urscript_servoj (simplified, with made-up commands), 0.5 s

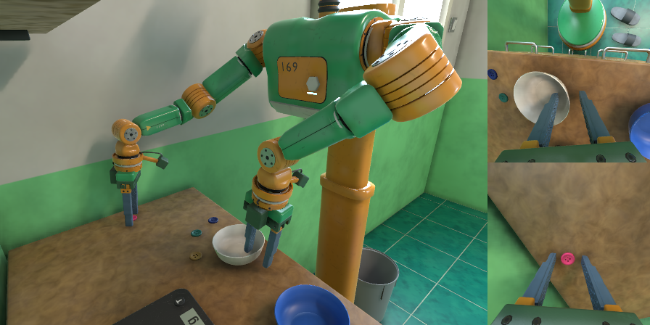R joints 48 24 -36 44 -143 77 -144, 460 -271 13, 11 -6 -99, 50 86 0, 47. L joints 85 30 -126 107 -110 43 -85, 314 71 32, 4 -20 -98, -16 97 -21, 38. Torso joints 848. Camera 600 415 415, -55 -74 -38, -79 61 -3
right: servoj([0.8359, 0.4184, -0.6216, 0.7757, -2.4967, 1.3388, -2.5160])
right: rq_move(105)
left: servoj([1.4890, 0.5240, -2.2013, 1.8753, -1.9147, 0.7574, -1.4833])
left: rq_move(133)
set_torso([0.848])

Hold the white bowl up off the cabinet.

right: servoj([0.8386, 0.4155, -0.6223, 0.7673, -2.4976, 1.3353, -2.5189])
left: servoj([1.4880, 0.5235, -2.2009, 1.8705, -1.9095, 0.7559, -1.4894])
left: rq_move(254)
